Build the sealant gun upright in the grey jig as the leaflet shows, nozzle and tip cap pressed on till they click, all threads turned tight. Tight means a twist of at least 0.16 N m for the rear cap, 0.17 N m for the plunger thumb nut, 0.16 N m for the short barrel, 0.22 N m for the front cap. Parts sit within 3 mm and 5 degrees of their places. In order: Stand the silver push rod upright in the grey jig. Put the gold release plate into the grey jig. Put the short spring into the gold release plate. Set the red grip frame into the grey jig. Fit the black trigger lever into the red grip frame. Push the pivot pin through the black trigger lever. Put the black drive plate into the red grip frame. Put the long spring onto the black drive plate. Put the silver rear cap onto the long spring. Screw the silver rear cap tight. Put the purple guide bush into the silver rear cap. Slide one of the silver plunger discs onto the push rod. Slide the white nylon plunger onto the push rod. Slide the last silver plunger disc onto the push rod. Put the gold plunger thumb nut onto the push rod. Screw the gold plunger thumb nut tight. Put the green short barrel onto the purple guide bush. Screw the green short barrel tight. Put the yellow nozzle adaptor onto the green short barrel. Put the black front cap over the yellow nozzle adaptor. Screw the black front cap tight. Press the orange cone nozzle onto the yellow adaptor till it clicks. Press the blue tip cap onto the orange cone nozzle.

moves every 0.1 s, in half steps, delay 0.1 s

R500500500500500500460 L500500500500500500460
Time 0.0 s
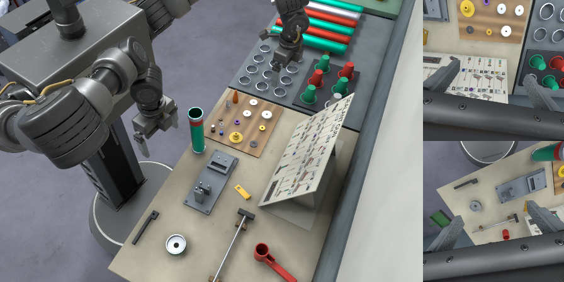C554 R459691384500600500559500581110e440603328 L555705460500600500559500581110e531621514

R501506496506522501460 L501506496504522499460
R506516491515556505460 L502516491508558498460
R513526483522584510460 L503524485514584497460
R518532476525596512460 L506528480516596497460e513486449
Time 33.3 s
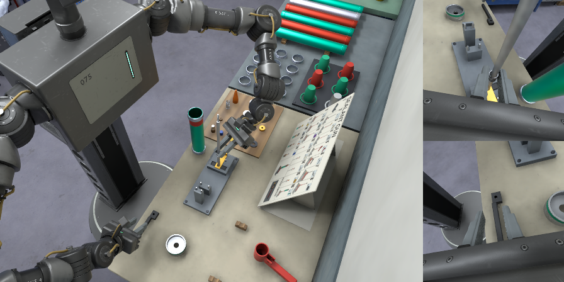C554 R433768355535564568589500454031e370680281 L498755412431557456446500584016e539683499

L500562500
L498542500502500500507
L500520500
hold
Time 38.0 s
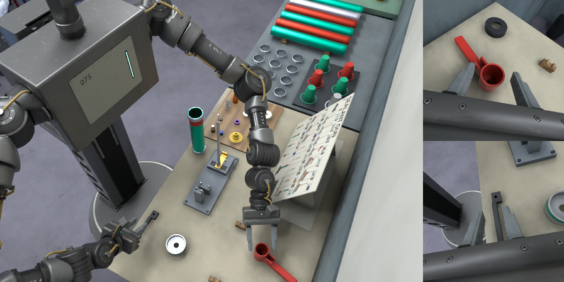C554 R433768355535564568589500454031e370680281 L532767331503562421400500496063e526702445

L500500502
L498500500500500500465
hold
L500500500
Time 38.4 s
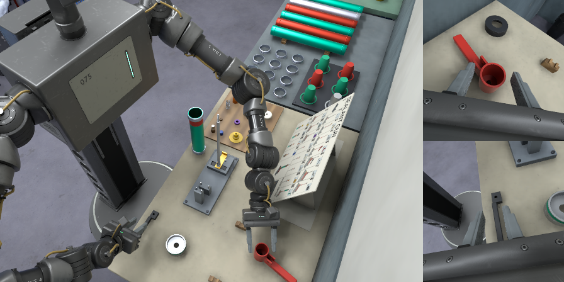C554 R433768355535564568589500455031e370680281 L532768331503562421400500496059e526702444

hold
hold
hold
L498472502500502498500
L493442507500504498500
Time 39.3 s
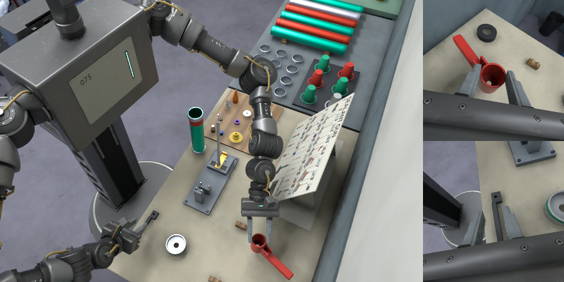C554 R433768355535564568589500455031e370680281 L527754335495562421400500506043e533694451

L448392569498536500500
L448392571498536500500e535426556
L449392575498534500500
L452392578500534500500
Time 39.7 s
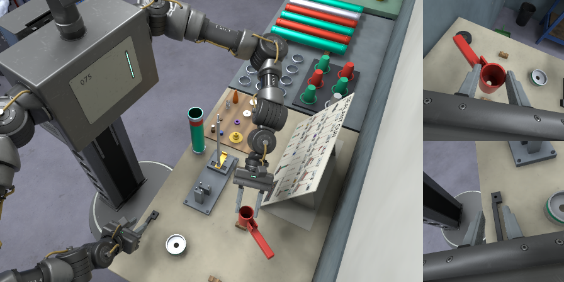C554 R433768355535564568589500455031e370680281 L517732349477562425404500530043e541680463

L453394582500534500500
L453394584498536500500
L455398586498536500500
L456402590498538500500
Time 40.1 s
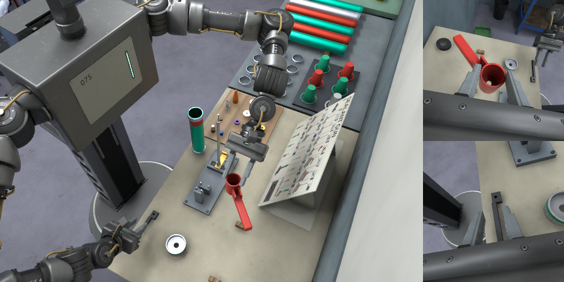C554 R433768355535564568589500454031e370680281 L507711365460562432414500551043e545666474

L457404596500540500500
L458408600500542500500
L459414606498546500500e494442556
L462428611498550500500
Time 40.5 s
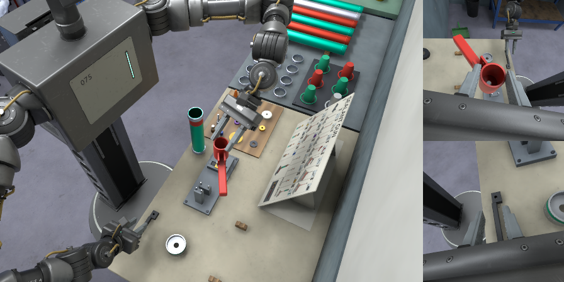C554 R433768355535564568589500455031e370680281 L499692384444562446431500572043e545654485

L470452608500552502500
L480474596500550502500
L489492569498538502500
L494498544498526502500
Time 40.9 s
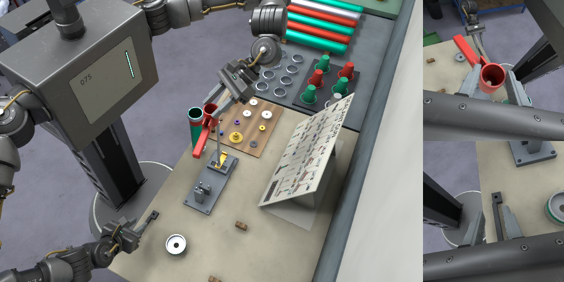C554 R433768356535564568589500455031e370680281 L492682407427562470462500593043e544646494

L496500521
hold
L500500500
hold
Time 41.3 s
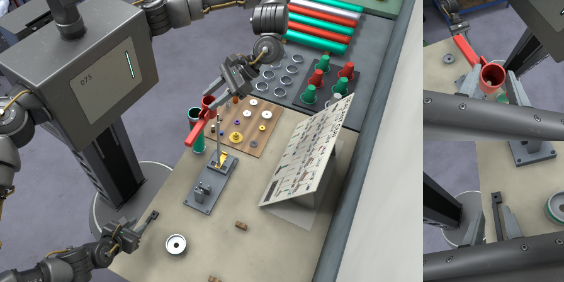C554 R433768355535564568589500454031e370680281 L491682411425561476469500595043e543645494

hold
L513502504
L526504507498502500500
L530504508
L524506508
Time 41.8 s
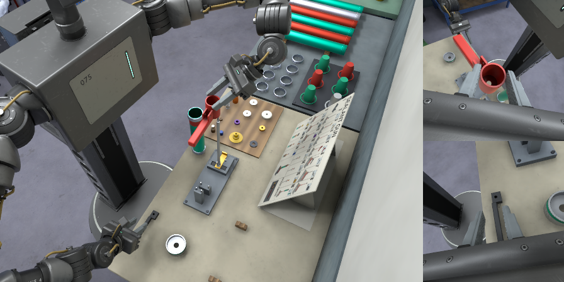C554 R433768355535564568589500454031e370680281 L495683412424561476470500595043e543645495

L515508503
L507512503
L502534502
L500556500
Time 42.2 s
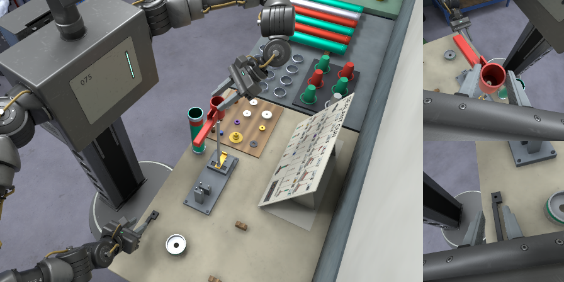C554 R433768355535564568589500454031e370680281 L497686413425561476470500595043e543645495

L500556500
L500540500
L500520500
hold
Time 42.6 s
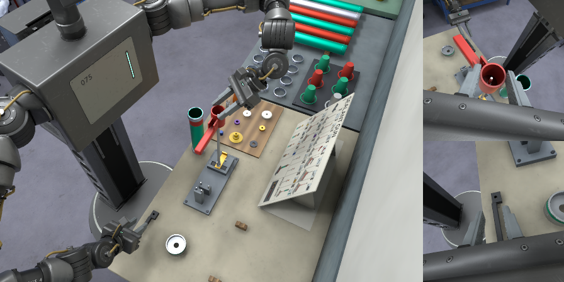C554 R433768355535564568589500454031e370680281 L497696413424561477470500595043e544650495

hold
hold
L500532500
L500568500
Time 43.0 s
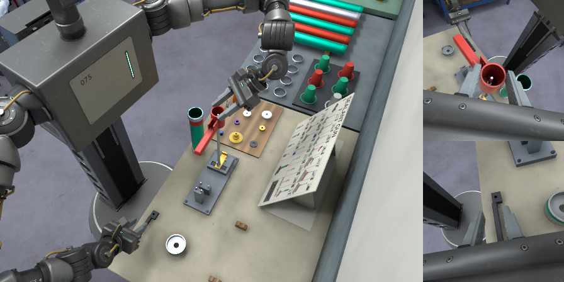C554 R433768355535564568589500455031e370680281 L497698412425561476470500595043e544652494

L500596500e502540491
L500604500
L500610502
L500610502
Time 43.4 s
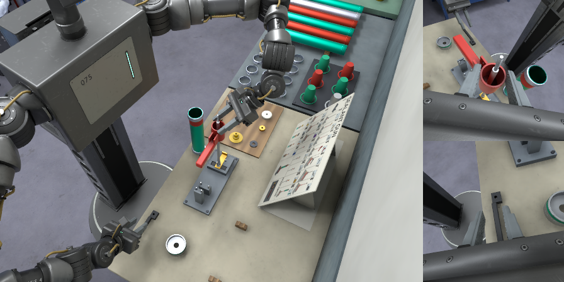C554 R433768355535564568589500454031e370680281 L497716412424561476470500596043e544658493

L500608500
L500608500
L500598500
L500582500
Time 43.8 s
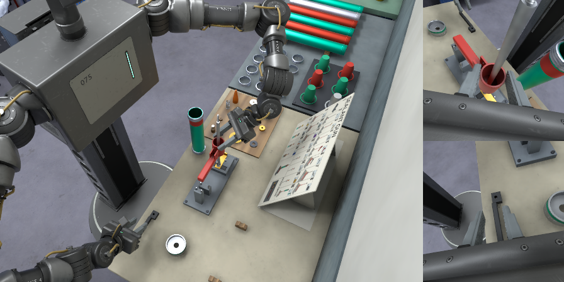C554 R433768355535564568589500454031e370680281 L497741412424561477470500596043e543672488

L500556500
L500534500
L500514500
hold
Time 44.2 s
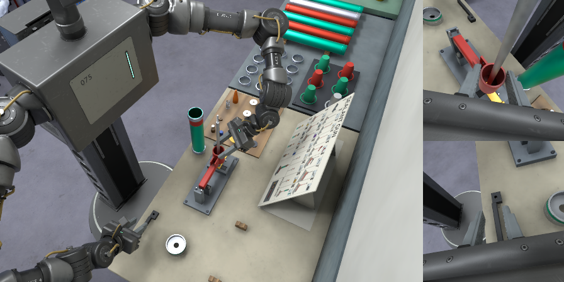C554 R433768355535564568589500454031e370680281 L497750412425561476470500595043e543677486

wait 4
L500496500
hold
hold
hold
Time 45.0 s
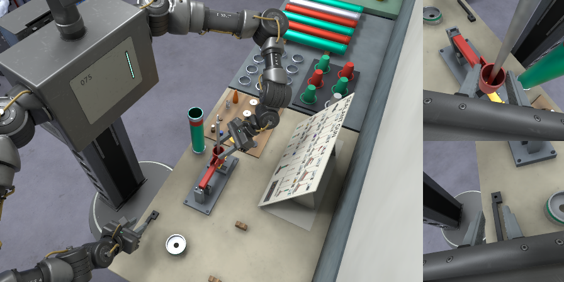C554 R433768355535564568589500455031e370680281 L497749412425561477470500595043e543677486

L498504502
L499512504
L499518504
L500520500
L500520500
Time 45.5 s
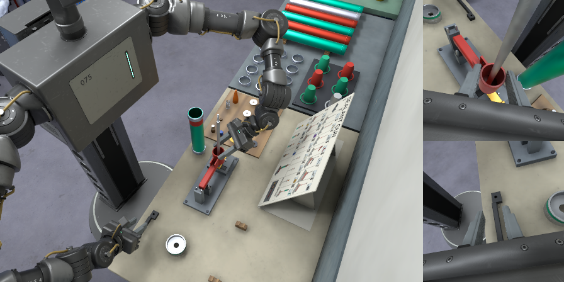C554 R433768355535564568589500455031e370680281 L497752413425561476470500595043e542678486

L500516500
L498508500
hold
hold
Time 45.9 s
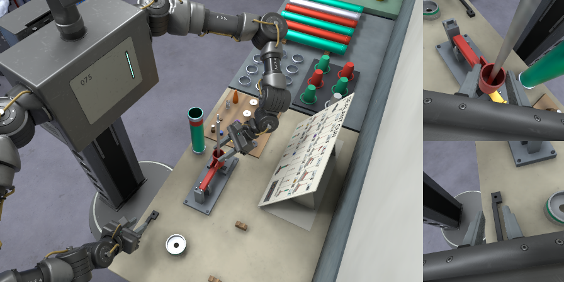C554 R433768355535564568589500454031e370680281 L497755413425561476470500595043e542679485

R506526511
R512550520500500502500
R513560524
R512548518
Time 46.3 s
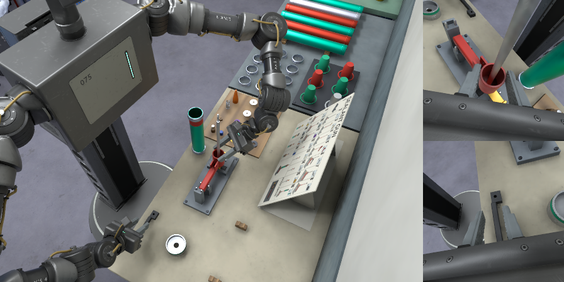C554 R434773357535564568589500455031e373684282 L497755413425561476470501595043e542680485

R506528511
hold
hold
R498500500500500500469 L500502500500500500510
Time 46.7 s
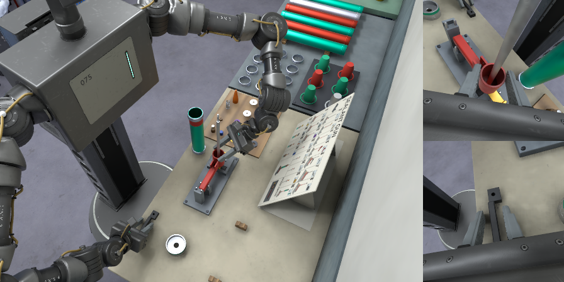C554 R436779360534565568589500455031e377690284 L497755413425561476470500595043e542679485

L500502500500500500509
hold
hold
hold
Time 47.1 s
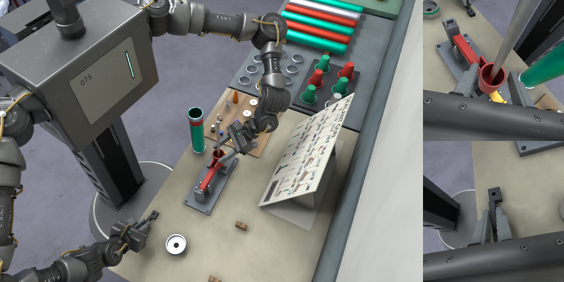C554 R436779360534565568589501455011e377690284 L497755413425561476470500595052e542680485

hold
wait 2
R502476500 L522482506
R505452505502500502500 L541466514504496501500
R523436524509500515500 L547464520531478502500
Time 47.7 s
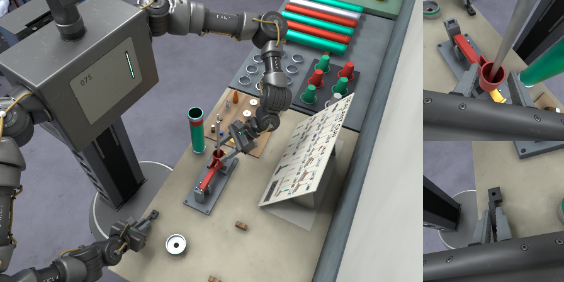C554 R436776360535564568589501454010e377689283 L500753414425561476470500595052e542679485

R542434547516500530500e575472496 L537478521560458503500
R563432563522500541500e613474505 L530484519576442504500
R572436568526500548500 L528490519580436503500
R581442572526498552500 L528490517579432499500
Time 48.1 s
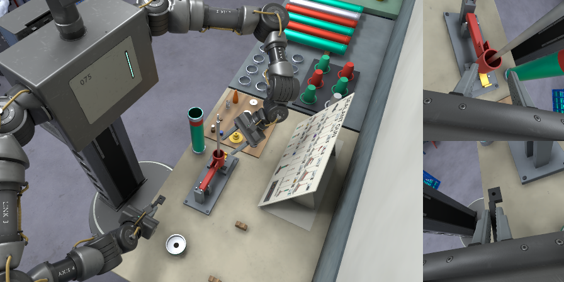C554 R445763370521562576586525456010e388683283 L507748418430568480443464574052e543673488

R585448571527498554500 L527490513577430497500
R591456570529500556500 L525490512573426496500e505482495
R596462565531502557500 L524492510570424495500
R601472560532502561500 L524494508568422491500
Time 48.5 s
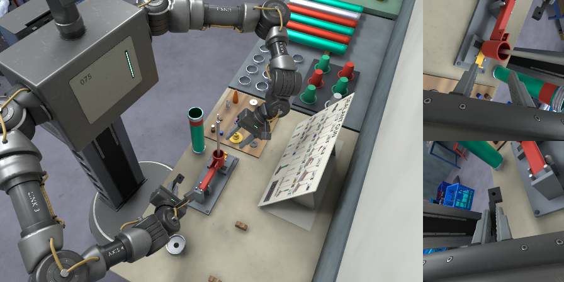C554 R462753384498550587569563465010e415683291 L512746420439578486421440512052e544670488

R602480554535502565500 L523494502566420491500e505474483
R596488543535500567500 L522494500561416490500e505470485
R585492527535500565500 L522494498559414487500e506464478
R563494512529502554500 L519496494554412485500e504474479
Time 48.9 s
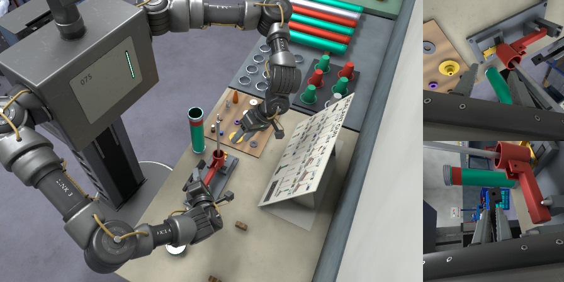C554 R482750394481523595532593484010e436691310 L517745421451587491431455443052e545666485

R543498502522502541500 L519496490550412484500e503474473
R526502495516502530500 L518498486546408483500e501476473
R517502495510500520500 L517496482541406482500e501478471
R509500496507500513500 L517498482537404481500e502474467
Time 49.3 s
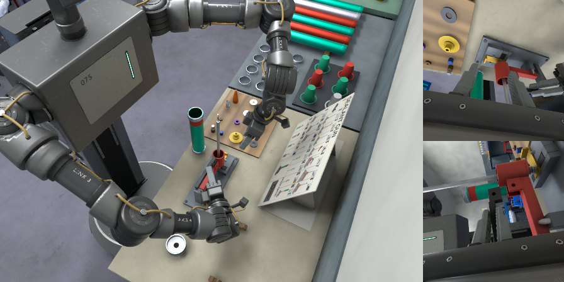C554 R491749395478503598505600498010e447698328 L521744419465593496479488403052e545660480

R506500499503500507500 L514498479533404479500e497476464
Re501504506 L514498475526402479500e499474462
L511500471523400479500e500476459
R500500498500500500500 L512500469518400478500e495484454
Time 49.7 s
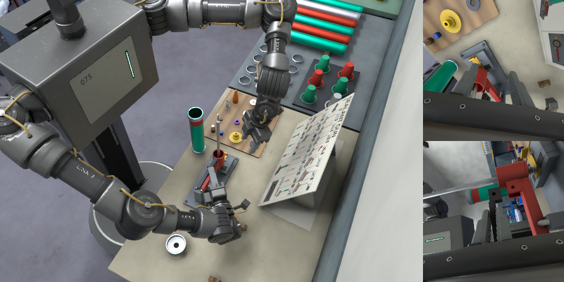C554 R492749395478500598500600500010e448699332 L525744415481598498545507411052e545655473

L510500468514402479500e494476448
L510500466510406480500e491478445
L508498466506416480500
L502498479504446487500
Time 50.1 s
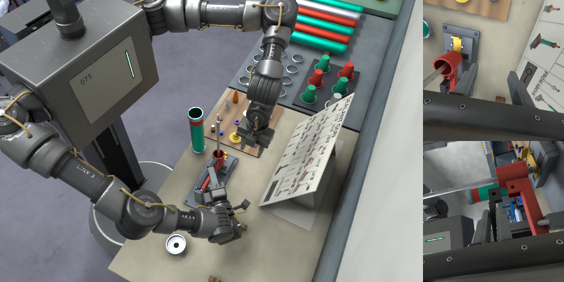C554 R492749395478500598500600500010e448699333 L527744408496600499591504458052e544651463

L500498492
L500500500500496500500
hold
hold
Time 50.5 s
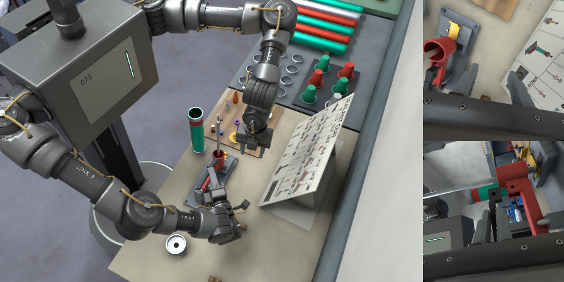C554 R492749394478500598500600500010e448699332 L527744406500600500597500474052e543651459

R497502505494500489500
R494504509490500480500
R494504509487500476500
R496506509488500480500
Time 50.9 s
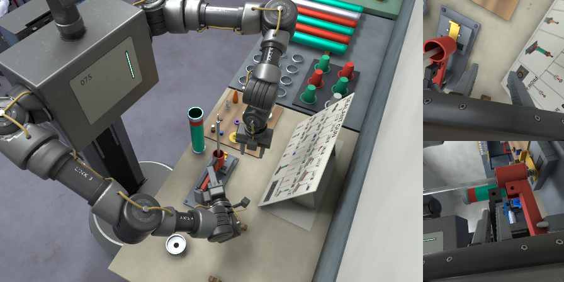C554 R491750396478506597509599496010e448698330 L527744406500600500597500474052e543651459

R497504507491500483500
R499504504493500487500
R498504502
R498504502497500496500
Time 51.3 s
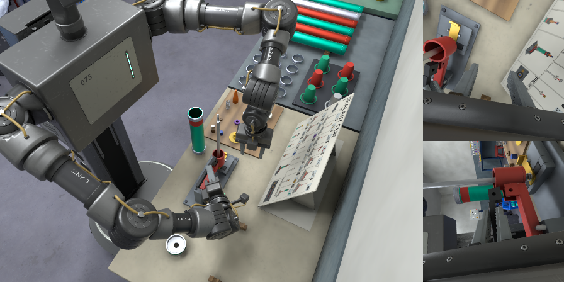C554 R491751397479515597520597490010e446695326 L527744406500600500597500474052e543651459

R498508500
R498510500
R496510503
R494504503
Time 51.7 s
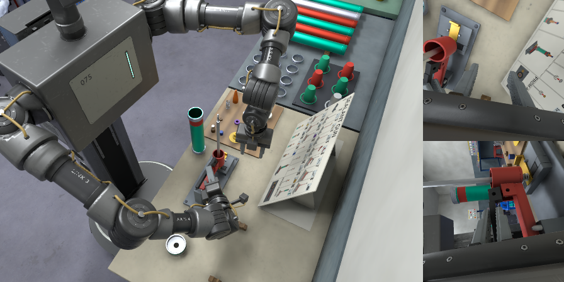C554 R490752397480516597521597489010e446696326 L527744406500600500597500474052e543651459

R496504501506500509500
R502506500512500520500
R508510500516498530500
R510512500516498531500
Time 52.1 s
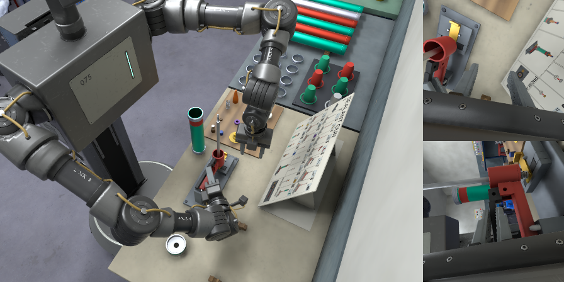C554 R490753397478509597512599494010e447698329 L527744406500600500597500474052e543651459

R506506501510500520500
R500502500
hold
hold
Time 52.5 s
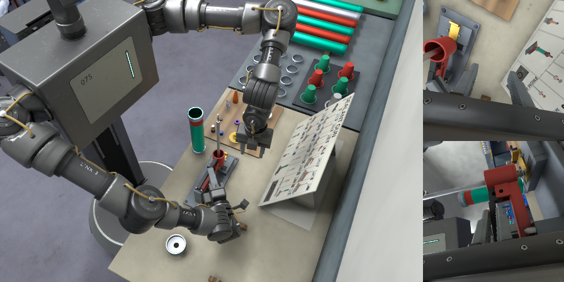C554 R491755397478500597500600500010e449703338 L527744406500600500597500474052e543651459

hold
R502504502
R502508502
R500512502
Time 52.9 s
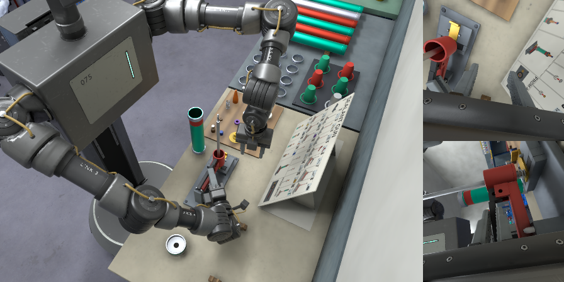C554 R491755397477500597500600500010e449703338 L527744406500600500597500474052e543651459

R498512500
R498514498
R500510498
R500506498
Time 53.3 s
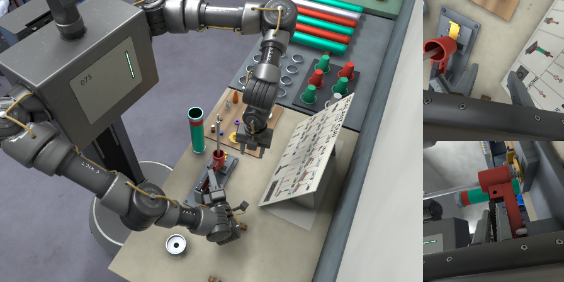C554 R491758397478500597500600500010e449705341 L527744406500600500597500474052e543651459

hold
hold
hold
R500502500500500500510
R500502500500500500506
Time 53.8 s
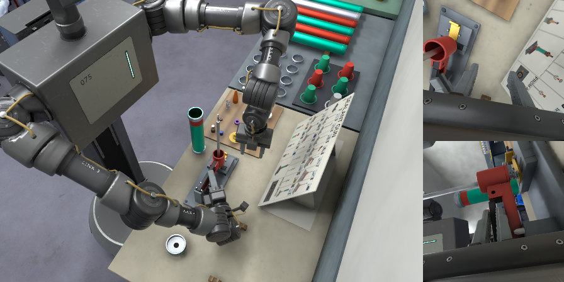C554 R491758397477500597500600500010e449705342 L527744406500600500597500474052e543651459

hold
hold
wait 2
R506500470
R515498442500500498534
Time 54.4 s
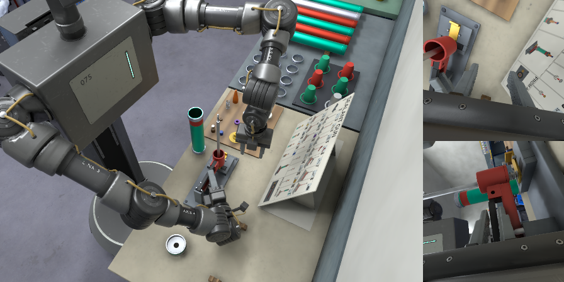C554 R491758397477500597500600500016e449706343 L527744406500600500597500474052e543651459

R526494432489504484500e499484476
R532488445477508468500
R544480451466512450500
R549476460460514439500
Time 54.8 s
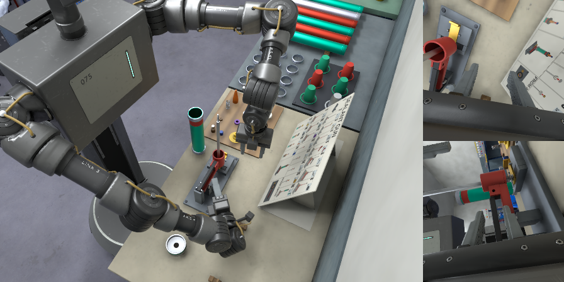C554 R496757386481509598510599492039e449701337 L527744406500600500597500474052e543651459

R556472463454516431500
R558470464452516432500
R560468460452518432500
R561466460454518431500
